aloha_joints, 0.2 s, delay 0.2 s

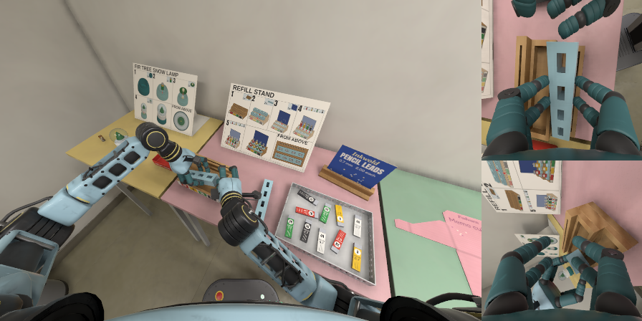R joints 2 2 -55 121 -37 -69 -126, 446 59 136, 87 23 -43, -47 15 -87, 30, tips 19 -23 131, 19 23 131, -19 23 131, -19 -23 131. L joints 41 47 -43 106 77 -85 20, 472 153 98, 6 -41 -91, -92 34 -21, 34, tips 19 26 131, 19 -25 131, -19 -25 131, -19 25 131. Torso joints 738. Base. Head 1 49. Camera 130 2 585, 65 1 -76, 1 -100 0
[0.716, 0.817, -0.746, 1.848, 1.337, -1.486, 0.354, 0.30, 0.019, 0.026, 0.131, 0.019, -0.025, 0.131, -0.019, -0.025, 0.131, -0.019, 0.025, 0.131, 0.040, 0.039, -0.959, 2.107, -0.645, -1.197, -2.203, 0.27, 0.019, -0.023, 0.131, 0.019, 0.023, 0.131, -0.019, 0.023, 0.131, -0.019, -0.023, 0.131, 0.738, 0.000, 0.000, 0.000, 0.009, 0.861]

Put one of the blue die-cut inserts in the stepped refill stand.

[0.696, 0.815, -0.756, 1.828, 1.322, -1.463, 0.330, 0.17, 0.019, 0.023, 0.130, 0.019, -0.021, 0.130, -0.019, -0.021, 0.130, -0.019, 0.022, 0.130, 0.041, 0.036, -0.963, 2.072, -0.656, -1.173, -2.180, 0.27, 0.019, -0.023, 0.131, 0.019, 0.023, 0.131, -0.019, 0.023, 0.131, -0.019, -0.023, 0.131, 0.738, 0.000, 0.000, 0.000, 0.010, 0.861]
